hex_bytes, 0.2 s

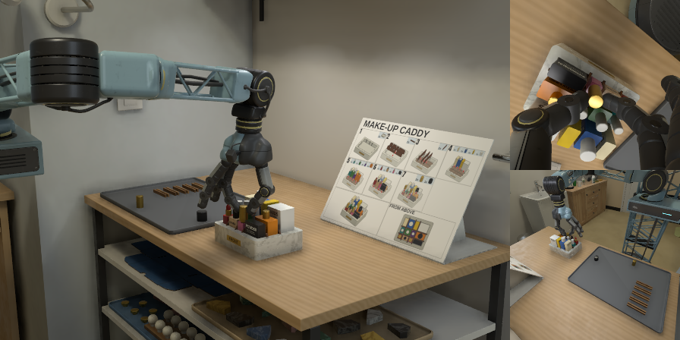R -28 434 1523, -6 100 4, -90 -8 43, 14, tips 0 -19 175, 30 95 177, 0 18 177, -30 95 176. Camera 544, 0 22 97, 100 1 0

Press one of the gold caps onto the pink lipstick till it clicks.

8037FB831800800800FFC800800800800800800800800800800800800
